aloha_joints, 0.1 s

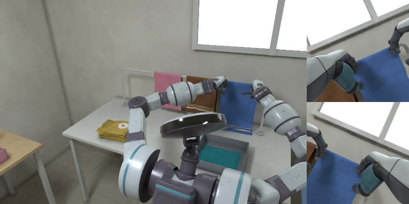R joints 117 37 -59 89 34 -54 53, 1013 -137 1143, 60 21 -77, 79 0 62, 39, tips 21 28 153, 30 88 155, 6 88 155. L joints 133 34 -84 88 33 -52 74, 1013 51 1139, 60 -20 -77, -79 -1 -61, 39, tips 22 -28 154, 30 -88 154, 6 -88 155. Torso joints 291. Base. Camera -553 -242 1816, 78 43 -44, 46 -88 -4
[2.320, 0.589, -1.467, 1.529, 0.584, -0.899, 1.292, 0.33, 0.022, -0.028, 0.154, 0.030, -0.088, 0.154, 0.006, -0.088, 0.155, 2.037, 0.649, -1.025, 1.548, 0.597, -0.942, 0.921, 0.33, 0.021, 0.028, 0.153, 0.030, 0.088, 0.155, 0.006, 0.088, 0.155, 0.291, 0.000, 0.000, 0.000]

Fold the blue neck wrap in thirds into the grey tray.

[2.320, 0.589, -1.467, 1.530, 0.584, -0.899, 1.292, 0.33, 0.022, -0.028, 0.154, 0.030, -0.088, 0.154, 0.006, -0.089, 0.155, 2.033, 0.649, -1.019, 1.553, 0.596, -0.947, 0.919, 0.34, 0.022, 0.028, 0.153, 0.030, 0.088, 0.155, 0.006, 0.088, 0.154, 0.292, 0.000, 0.000, 0.000]
